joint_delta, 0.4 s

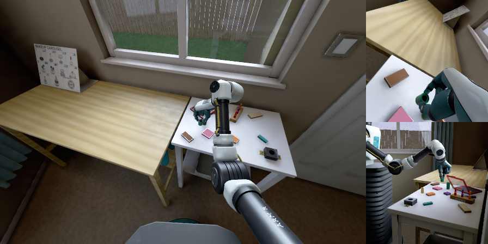R joints 55 -9 78 26 -104 -50, 624 -66 76, 0 0 -100, 40 92 0, 7, tips 15 31 124, 15 63 125, 6 44 64, -10 41 57, -22 41 52. Torso joints 229. Base. Camera 148 3 564, 69 4 -73, 4 -100 -1

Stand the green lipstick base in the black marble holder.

R443632649640420554493t502516495i502484495m500501499r499501499l500501499 B500500500
